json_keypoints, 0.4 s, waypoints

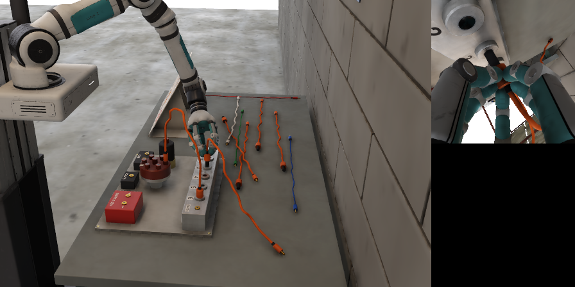R 534 162 118, 25 -71 -66, 16 -64 75, 16, tips 0 -14 145, 13 -5 146, 11 13 146, -11 13 146, -14 -4 147. Base. Camera 702 -1283 832, -9 90 -42, 100 10 0
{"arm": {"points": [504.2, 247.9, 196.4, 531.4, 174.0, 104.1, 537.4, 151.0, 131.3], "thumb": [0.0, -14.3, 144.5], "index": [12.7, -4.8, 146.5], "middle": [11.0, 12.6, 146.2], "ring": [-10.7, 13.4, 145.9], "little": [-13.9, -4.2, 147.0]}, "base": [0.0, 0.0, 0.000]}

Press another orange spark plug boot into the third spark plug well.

{"arm": {"points": [503.1, 247.4, 185.2, 532.4, 169.0, 98.6, 536.1, 155.9, 114.1], "thumb": [0.0, -9.8, 142.3], "index": [1.8, -0.7, 140.4], "middle": [3.0, 3.4, 140.1], "ring": [-3.9, 5.5, 140.7], "little": [-0.9, -0.3, 139.1]}, "base": [-0.2, -0.7, 0.000]}
